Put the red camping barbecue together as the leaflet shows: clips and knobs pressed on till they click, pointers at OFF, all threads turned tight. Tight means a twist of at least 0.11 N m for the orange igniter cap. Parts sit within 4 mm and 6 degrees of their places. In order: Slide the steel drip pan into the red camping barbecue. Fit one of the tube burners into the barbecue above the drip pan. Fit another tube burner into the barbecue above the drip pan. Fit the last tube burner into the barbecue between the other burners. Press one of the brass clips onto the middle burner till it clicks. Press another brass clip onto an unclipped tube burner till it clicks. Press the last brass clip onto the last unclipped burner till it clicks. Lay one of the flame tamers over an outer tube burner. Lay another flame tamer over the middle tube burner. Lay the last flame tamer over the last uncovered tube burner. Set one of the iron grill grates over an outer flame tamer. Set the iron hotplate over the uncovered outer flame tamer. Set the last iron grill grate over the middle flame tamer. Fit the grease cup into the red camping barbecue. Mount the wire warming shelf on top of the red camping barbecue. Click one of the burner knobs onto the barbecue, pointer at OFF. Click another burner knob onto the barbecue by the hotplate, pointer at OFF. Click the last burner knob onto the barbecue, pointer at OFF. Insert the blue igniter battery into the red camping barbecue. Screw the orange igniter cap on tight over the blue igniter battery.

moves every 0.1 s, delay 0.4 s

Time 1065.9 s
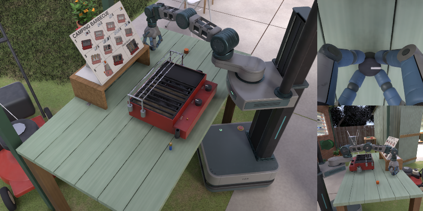C545 R487777667500600500473500596030t500475656i524500657m500524657r475500657e537698616

R509463456
R509466455
R510468454
R510470452
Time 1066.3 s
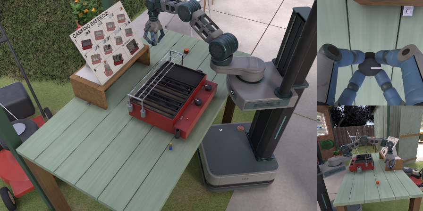C545 R491759652499600500473499596030t500475656i524500657m500524657r475500657e539679600

R510472451
R511475450
R511477449
R511479448
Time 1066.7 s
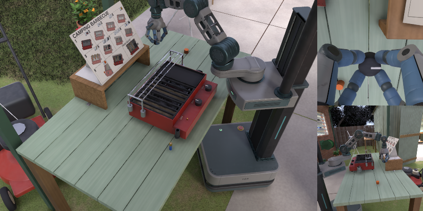C545 R495745633499600501473499596030t500475656i524500657m500524657r475500657e545664583

R512481447
R512484447
R512487446
R512491445
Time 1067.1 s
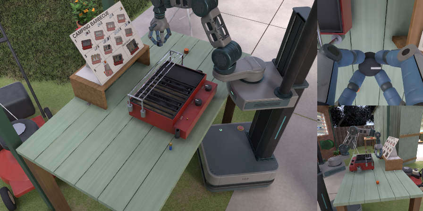C545 R500735611499600501473499596030t500475656i524500657m500524657r475500657e554654565

R513493445
R513495446
R513498446t500532481m500452464r546500465e523495465
R513501446e523497467
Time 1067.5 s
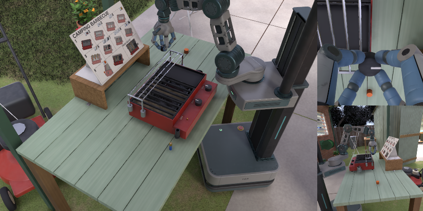C545 R506730589500600500473499596030t500475656i524500657m500524657r475500657e564648548

R514502445
R514504446
R513506446
R513509446500500500500
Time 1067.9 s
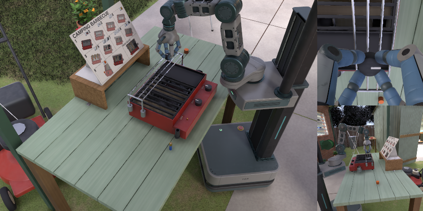C545 R512729565500600500473500596030t500475656i524500657m500524657r475500657e574645534

R513510446
R513511447
R514513447
R514515448
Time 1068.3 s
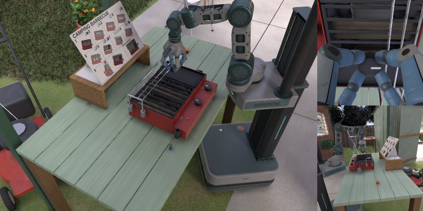C545 R518732542500600501473499596030t500475656i524500657m500524657r475500657e585644524

R513516448
R513517448
R514519449
R513521452
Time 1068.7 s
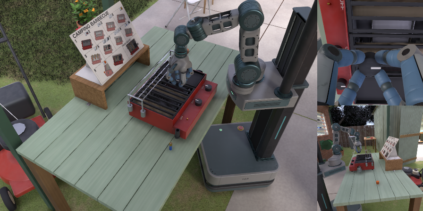C545 R525738517500600501473499596030t500475656i524500657m500524657r475500657e591644517

R511522458
R507522474
R503520489
R500512498t500531481i455500464r546500464
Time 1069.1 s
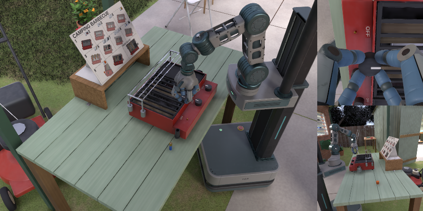C545 R531747496500600501473499596030t500475656i524500657m500524657r475500657e592645511

hold
hold
hold
R500500501
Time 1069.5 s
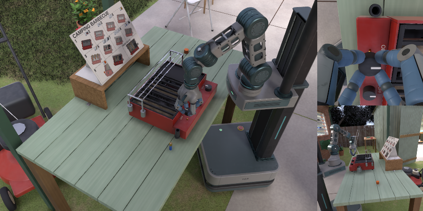C545 R533753491500600501473499596030t500475656i524500657m500524657r475500657e589647508

hold
R500505501
R499516501500501500500
R499521500
R499518500
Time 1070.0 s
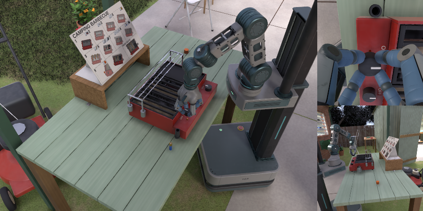C545 R533753491500600500473500596030t500475656i524500657m500524657r475500657e589646508

R500513500
R500510500
R500507500
R500504500
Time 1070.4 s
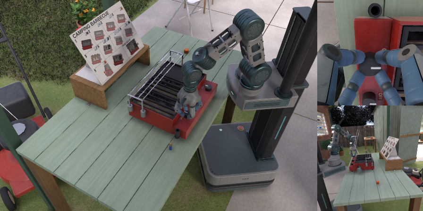C545 R532760491500600500474500597030t500475656i524500657m500524657r475500657e585648507

hold
hold
R499505500
R500510500
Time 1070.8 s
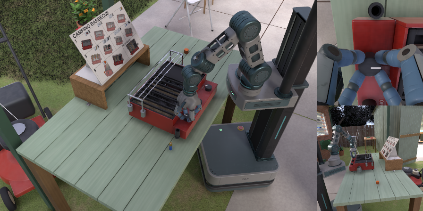C545 R533764491500600500474500597030t500475656i524500657m500524657r475500657e583649506

R500512500
R500514500t500532480i455500465m500452463r545500466
R500515500
hold
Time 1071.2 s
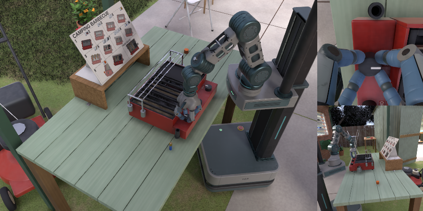C545 R532765491500600500474500597030t500475656i524500657m500524657r475500657e582649506

hold
R499509500
R499505500
R499501500
R499498500
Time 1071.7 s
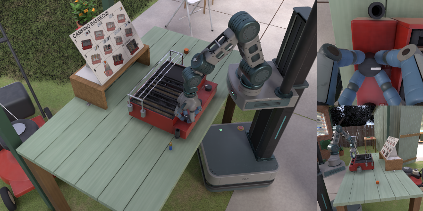C545 R533766491499600500474499597030t500475656i524500656m500524657r475500656e581650506

R499498500
hold
hold
R499498500t500517492i474500486m500472485r526500486
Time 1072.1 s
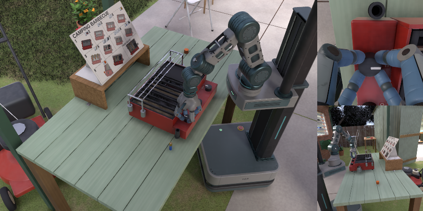C545 R533765491500600501474499597030t500475656i524500656m500524657r475500656e582650506

Rt500499500i501500500m500499500r501500500
Rt500498500i502500500m500502500r498500500
Rt500496500i504500500m500504500r496500500
Ri503500499m500503499r497500499
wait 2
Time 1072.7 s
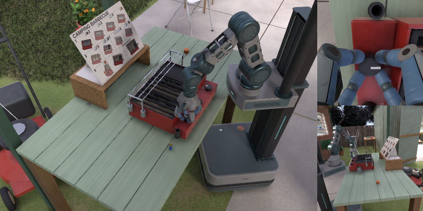C545 R533765491500600501474499597035t500473657i526500657m500527658r472500657e582649506

Rm500501500
R501494500t500499500i502500500m500503500r499500500
R501484500t500498501i503500501r499500501
R499478496t500501500i499500500m500497499r502500500
R495478488t500509497i485500495m500483494r515500495e510499496
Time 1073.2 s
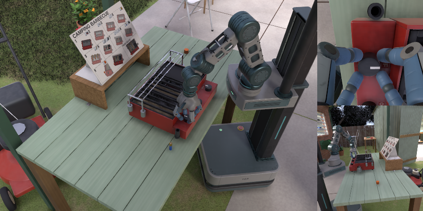C545 R532765491500600500474500597039t500470656i529500656m500529657r470500656e582649506

R489481477t500503499i495500498m500494498r505500498
R484484467500499500500t500512495i482500492m500482492r519500492
R476489463t500500501i499500501m500500501r501500501
R470496464500499500500t500507498i489500496m500489496r511500496
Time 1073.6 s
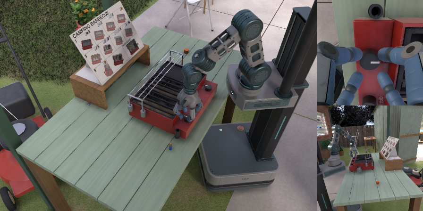C545 R531757489500600500474500597036t500472656i527500656m500527656r472500656e586648506

R468507466t500492504i512500506m500513506r488500506
R469519470499499500500m500512505
R476529476r488500505
R484535484499499500500
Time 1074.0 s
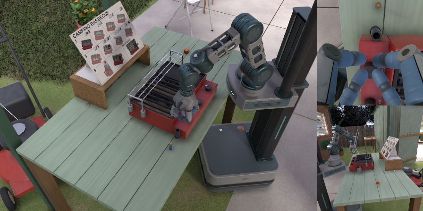C545 R524752476500600501473499596019t500478654i517500652m500516652r483500653e580652500

R492534491
R497527497
R499516500
hold
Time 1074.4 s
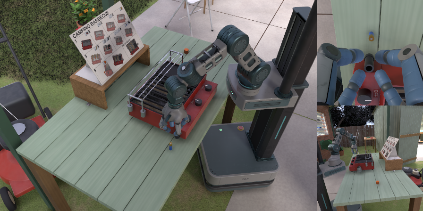C545 R513761464501600501472500596036t500472657i527500657m500527657r473500657e567661493

hold
R500500500
hold
R500506499
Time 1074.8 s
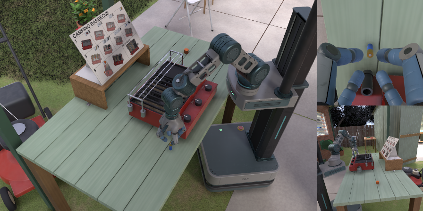C545 R512770462501600500472500596038t500471657i528500658m500528657r472500657e563665491

R500515498500499501500
R499520498
R499521499
R499515500
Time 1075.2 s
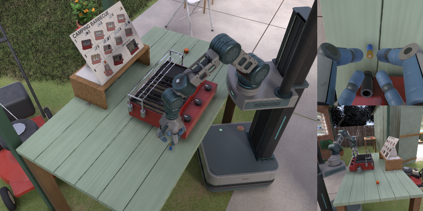C545 R511771462500600500472500596038t500471657i528500658m500528657r472500657e563665491

R500507501
hold
hold
R500500500t500505500i495500500m500495500r505500500
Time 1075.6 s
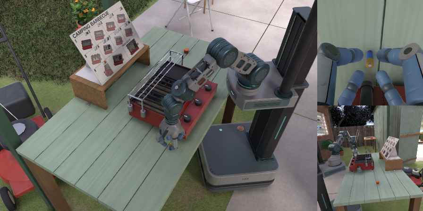C545 R511779462500600500471500596038t500471657i528500658m500528657r472500658e560669489

hold
Rt500505500i495500500m500495500r505500500
Rt500505500i495500500m500495500r505500500
Rt500505500i495500500m500495500r505500500
Rt500505500i495500500m500495500r505500500
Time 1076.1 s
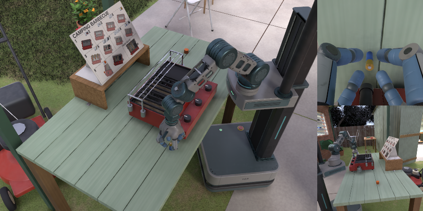C545 R511780462499600500471500596031t500475657i525500658m500525658r475500658e560669489

Rt500505500i495500500m500495500r505500500
Rt500505500i495500500m500495500r505500500
Rt500505500i495500500m500495500r505500500
Rt500505500i494500500m500495500r505500500
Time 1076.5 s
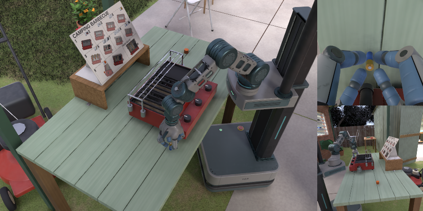C545 R511780462499600500471500596022t500480658i520500658m500521658r480500658e560669489

Rt500501499i499500499m500499499r501500499
Rt500503498i495500497m500494497r506500497
Rt500506496i490500494m500490494r510500494
Rt500508496i487500493m500487493r513500493
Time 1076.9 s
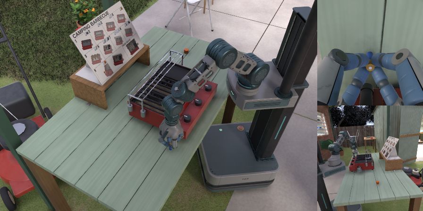C545 R511780462499600500471500596012t500485658i516500658m500516658r485500658e560669489

hold
hold
R500488500500501500500
R501475499500502500500
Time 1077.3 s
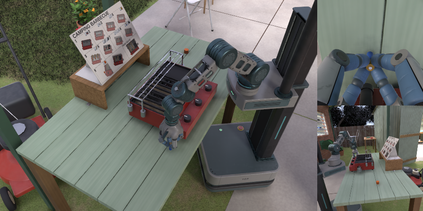C545 R511780462499600500471500596010t500486657i514500657m500515657r486500657e560669489

R503466499500508500500
R504463499500514500500
R505464503500517500500
R507467509500518499500
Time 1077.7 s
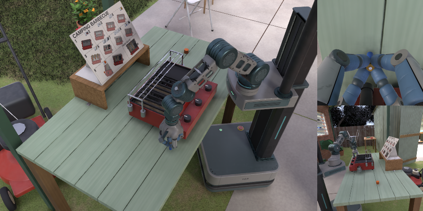C545 R511776461499600500472500596009t500486657i514500657m500514657r486500657e562667490

R509470516500518499500
R510473520501518500500
R514477523501517500500e523487511
R516483523501515499500
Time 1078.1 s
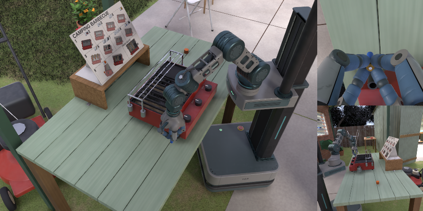C545 R514760463499600500495500600009t500486657i514500657m500514657r486500657e569659494

R511496516500510499500
R504508507
R500510501
R500504500501500500500
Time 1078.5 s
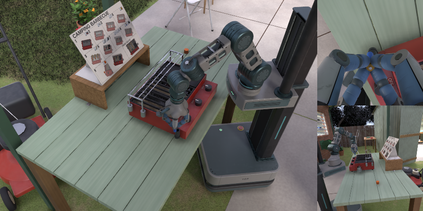C545 R518750471499600500517500598009t500486657i514500657m500514657r486500657e578653499

hold
R500500500
hold
hold
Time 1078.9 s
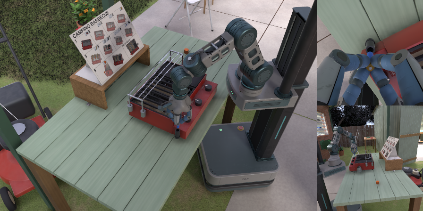C545 R520752474500600500523500597009t500486657i514500657m500514657r486500657e578653500

R499502498503500498500
R498505497506500496500
R497508496509500495500
R497508496509500494500
R497507496508500495500
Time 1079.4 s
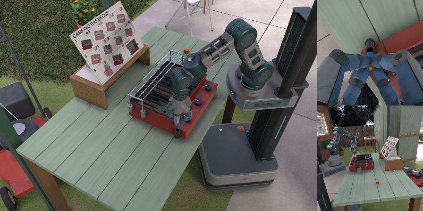C545 R520752474500600501524499597009t500486657i514500657m500514657r486500657e577654499

R497507497506500496500
R499507498504500498500
R500507499
R499505498
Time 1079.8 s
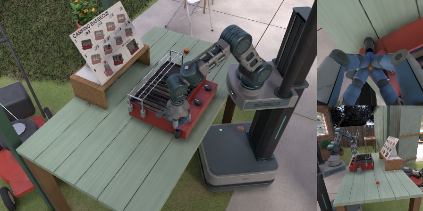C545 R519755473508599513523485596009t500486657i514500657m500514657r486500657e571659492

R498503498499500501500
R499501499498500501500
R501500501497500502500
R501500501496500502500
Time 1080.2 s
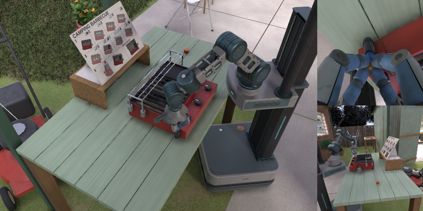C545 R519758472510598518523480595009t500486657i514500657m500514657r486500657e568662490

R501500502496500502500
R501499502496500502500
R501499502496500502500
R501500502497500502500
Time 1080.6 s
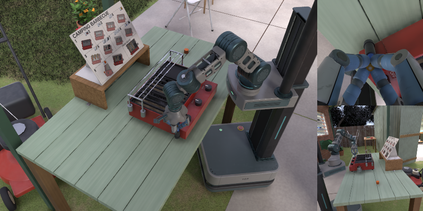C545 R519759472509598515523483596009t500486657i514500657m500514657r486500657e569661491

R501500502497500502500
R502500502496500502500
R501499502496500503500
R501500502497500502500
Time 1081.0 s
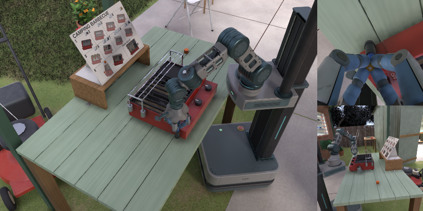C545 R519759472506599510523489597009t500486657i514500657m500514657r486500657e572659494

R501500502497500502500
R501500502496500502500
R502500502496500502500
R501502502
